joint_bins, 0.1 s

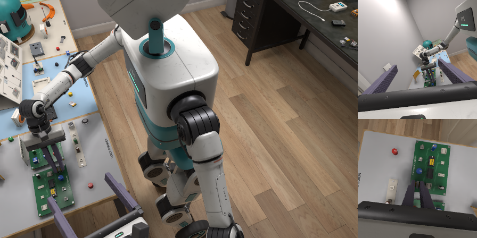R joints 47 22 -54 90 -117 87 -38, 472 -34 816, 0 35 -94, 100 0 0, 15. L joints 1 48 38 110 -46 88 -66, 368 291 1171, 29 -95 -7, -91 -26 -32, 128. Torso joints 371. Base. Camera 294 647 1814, -26 -57 -78, -92 40 2

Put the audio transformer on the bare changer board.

128 128 128 128 128 128 128 59 128 128 128 128 128 128 128 255 128 128 128 128
